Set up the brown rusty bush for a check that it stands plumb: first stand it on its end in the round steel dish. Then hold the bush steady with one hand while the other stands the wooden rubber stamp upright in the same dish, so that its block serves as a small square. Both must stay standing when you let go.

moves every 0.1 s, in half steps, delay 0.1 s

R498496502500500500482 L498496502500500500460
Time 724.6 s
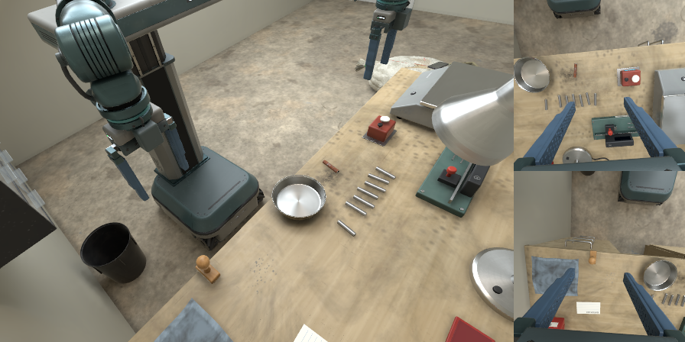C547 R448596336500600500566500575080e436533358 L567596419501600500566500575080e548533436

R500496500495500495500 L494496499495502497460
R500494498488500488500 L485496496491502493460
R499492496483500480500 L477494496484504490500
R499486492478500475500 L475490494479506485500
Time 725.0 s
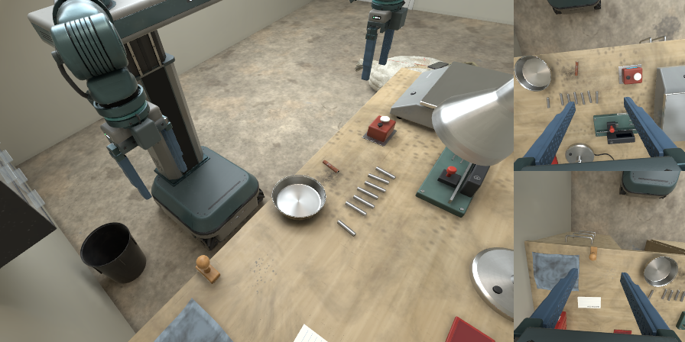C547 R448596335508599492566500575062e432533362 L564596417505600493568502574080e542533440

R499482492477500473500 L472488492479506483500
R499476492477500473500 L470486491479506483500
R501472492476500474500 L472482490479506481500
R499466492476500474500 L472478490479508481500
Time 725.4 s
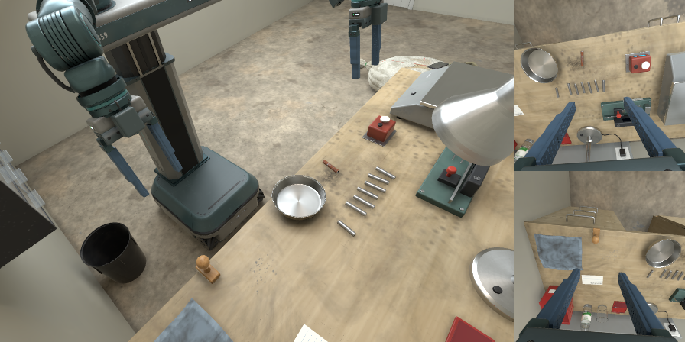C547 R448592332528593475566500575062e421533371 L558594415517596477571504570064e529533448

R499462494477500473500 L470476491479508481469
R499458494477500473500 L470472491479506481500
R501454492476500474500 L472470490479506481500
R499448494476500474500 L472468490479506481500
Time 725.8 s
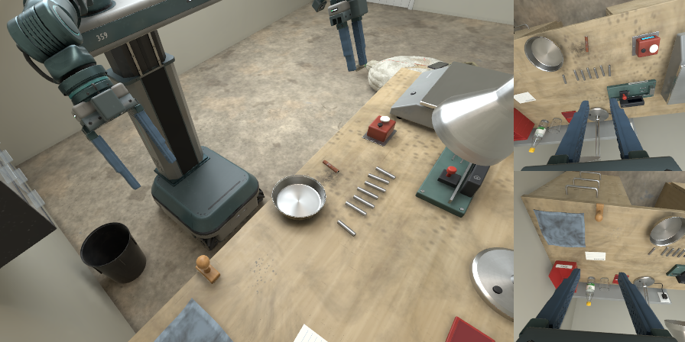C547 R448585331543582462566500575062e413533377 L553589413528589463575504566033e519533454

R499444494477500473500 L470464491479506481500
R499442494477500473500 L470462493479506481500
R497438494476500474500 L470460493479504481500
R497436494476500474500 L470458493478504479500
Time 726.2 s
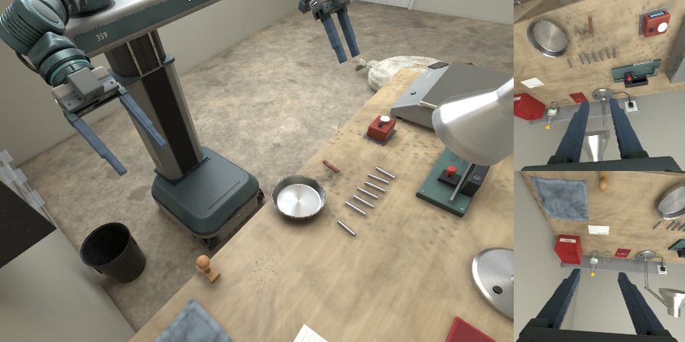C547 R448574329558564449566500575062e405533384 L546582411537577449578503562033e507533461

R497436496477500473500 L472458492481504481500
R495438497480500477500 L475460494483504482500
R498454498485500484500 L483470497488504488500
R498476500 L492484499495502495500
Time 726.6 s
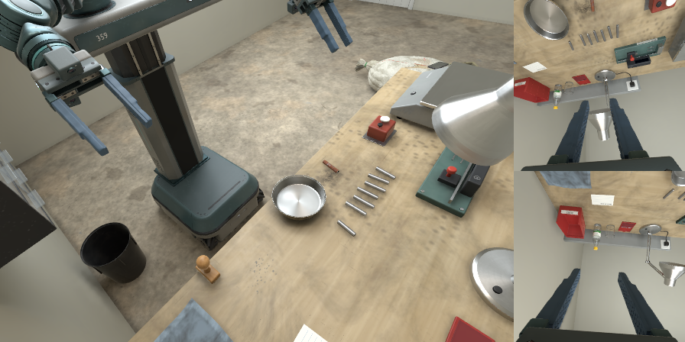C547 R448561328568544441566500575062e399534389 L541574409545564438581500559033e496534466

R500492502498500498500
R500496502
hold
L499498504
hold
R497498505 L497498507
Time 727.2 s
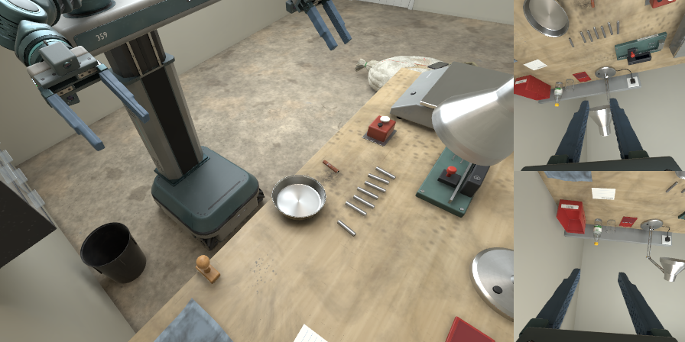C547 R448560327568542440566500575062e398533389 L540573409546563437581500559033e495533467

hold
R499496504
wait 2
R498498502
R498502502 L500500502
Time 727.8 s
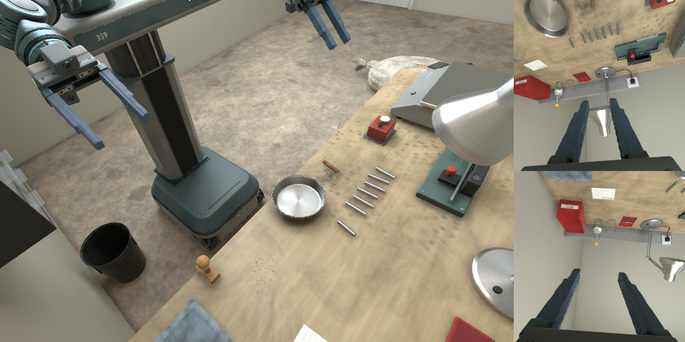C547 R448560328568542440566500575062e398533390 L540573409546563437581500559033e495533468

R498508502e500512500 L500508502e500512500
R498516502e500520500 L498516502e498520500
R498522502e500526500 L498522502e498526500
R498530502e500534500 L498530502e500534500
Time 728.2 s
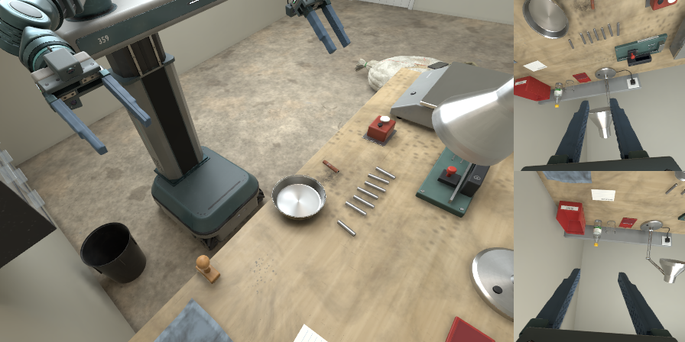C547 R448563328568542440566500575062e398536390 L540576409546563437581500559033e495536468

R500536502e500540500 L498536502e500540500
R500542502e502542498 L498542502e502542498
R498548502e502542498 L500548502e503542495
R498552502e502544498 L500552502e503544495
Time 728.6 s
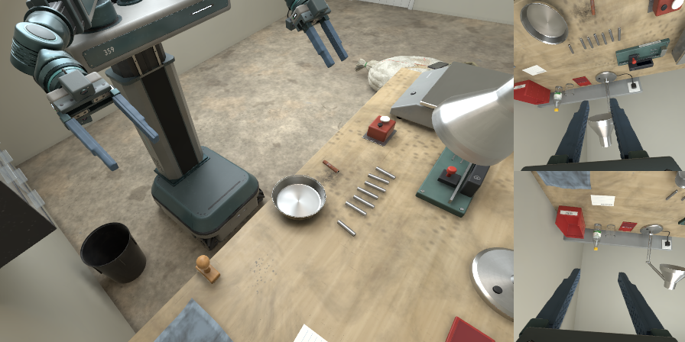C547 R448572328568542440566500575062e398544390 L540585409546563437581500559033e495544468

R498550502e502544498 L498550502e501544496
R500546502e500542498 L498548502e500542498
R498546502e500544498 L498548502e502544498
R498546502e500544500 L498546502e500544498
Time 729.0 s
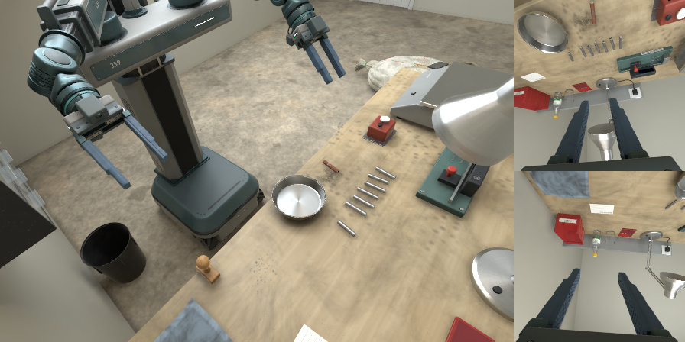C547 R448582328568543440566500575062e398554389 L540595409545564438581500559033e495554467

R498544502e500544500 L498546502e500544500
R498544502e500544500 L500546502e500544500
R498546502e500544500 L500546502e500544500
R500546502e500544500 L498546502e500544500
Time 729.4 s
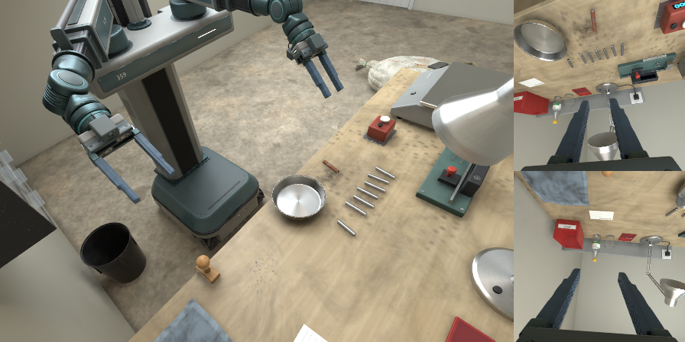C547 R448592328568543440566500575062e398564389 L540605409545564438581500559033e495564467

R500546502e500544498 L498546502e500544500
R498546502e500542500 L498548502e500542498
R498546502e500544500 L500548502e502544498
R498546502e500544500 L500548502e502544498
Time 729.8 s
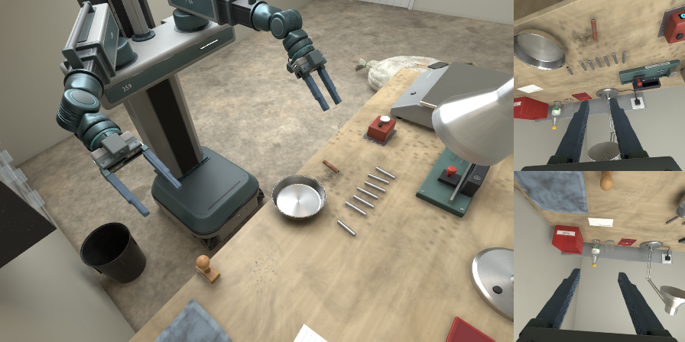C547 R448602328568543440566500575062e398574389 L540615409545564438581500559033e495574467

R500546502e500544498 L498548502e500544498
R500546502e500544498 L498548502e500544500
R498546502e500544500 L498546502e500544500
R498546502e500544500 L500546502e500544500
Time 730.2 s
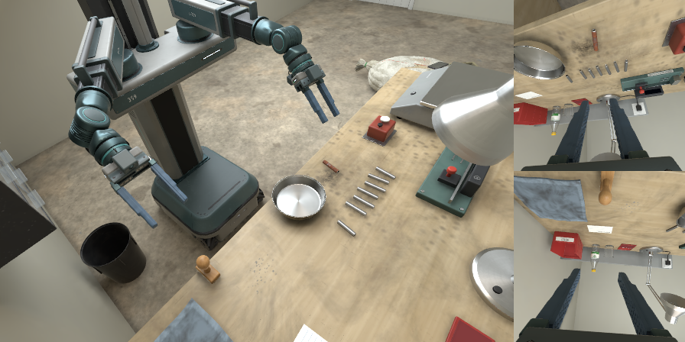C547 R448612328568543440566500575062e398584389 L540626409545564438581500559033e495584467

R498544502e500542500 L500546502e500542500
R500546502e500544498 L498548502e500544498
R498544502e500544498 L498546502e500544500
R498546502e500544498 L498546502e500544500
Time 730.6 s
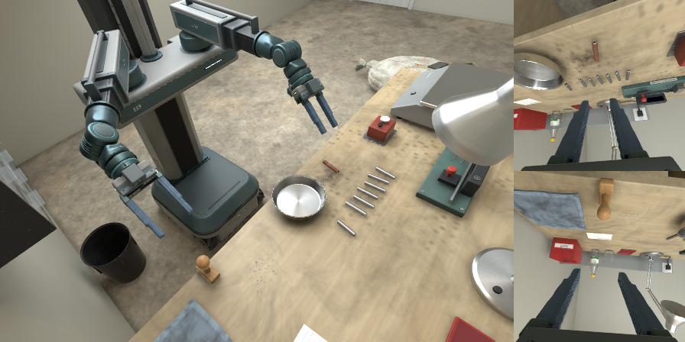C547 R448623328568543440566500575062e398596389 L540637409545564438581500559033e495596467

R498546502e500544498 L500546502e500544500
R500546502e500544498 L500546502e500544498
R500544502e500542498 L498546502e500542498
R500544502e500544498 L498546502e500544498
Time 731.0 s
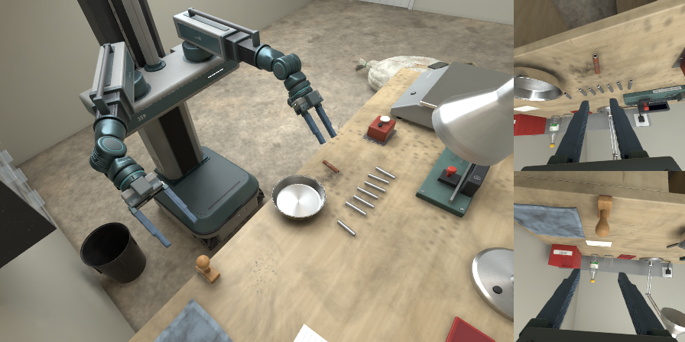C547 R448633328568543440566500575062e398606389 L540647409545564438581500559033e495606467

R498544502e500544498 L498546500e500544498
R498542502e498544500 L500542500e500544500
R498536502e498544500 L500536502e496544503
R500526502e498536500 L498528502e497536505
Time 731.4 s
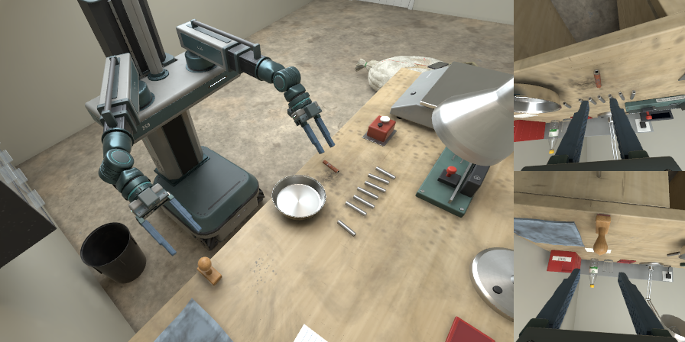C547 R448642328568542440566500575062e398614390 L540655409546563438581500559033e495614467

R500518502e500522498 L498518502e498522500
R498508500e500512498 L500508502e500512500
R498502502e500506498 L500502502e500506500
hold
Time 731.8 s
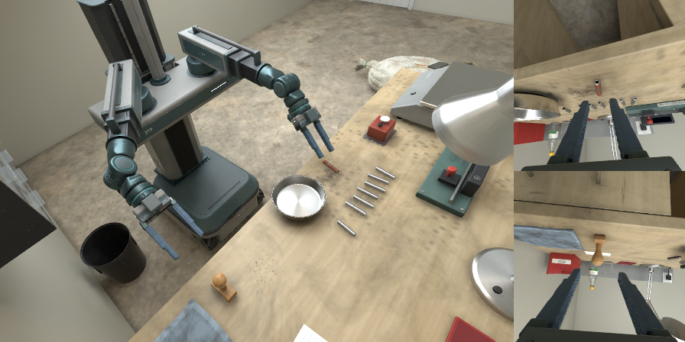C547 R448646328568541440566500575062e398619390 L540659409546563437581500559033e495619468

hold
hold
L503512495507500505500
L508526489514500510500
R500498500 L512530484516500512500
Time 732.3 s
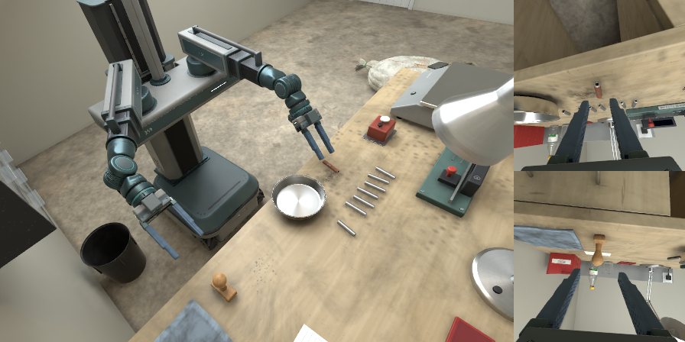C547 R448646328568541440566500575062e398620390 L541661408544566439581500559033e496620467

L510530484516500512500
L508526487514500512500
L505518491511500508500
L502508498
